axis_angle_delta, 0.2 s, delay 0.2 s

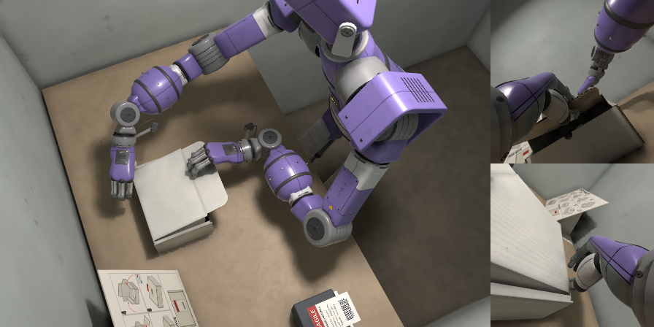R 645 -60 871, 26 22 -94, 34 89 31, 24, tips 15 27 124, 21 66 125, 4 66 125, -13 67 122. L 451 -32 919, 82 -7 -57, -57 5 -82, 2, tips 16 -38 123, 21 -56 125, 4 -55 124, -12 -53 121. Base. Camera 548 552 2092, -18 -41 -90, -91 41 0

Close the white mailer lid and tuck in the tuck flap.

right position: -0.1 0.1 -0.2; rotation: 0.20 0.28 -0.94 0.4; gripper: 2.4; thumb: 0.7 -0.1 0.0; index: 0.0 -0.1 0.0; middle: 0.0 -0.1 0.0
left position: -2.2 0.5 0.6; rotation: -0.29 0.79 0.54 0.5; gripper: 0.5; thumb: 0.0 0.1 0.0; index: 0.0 -0.2 0.0; middle: 0.0 -0.1 0.0; ring: -0.1 0.0 0.0
base: 0.0 0.0 0.0
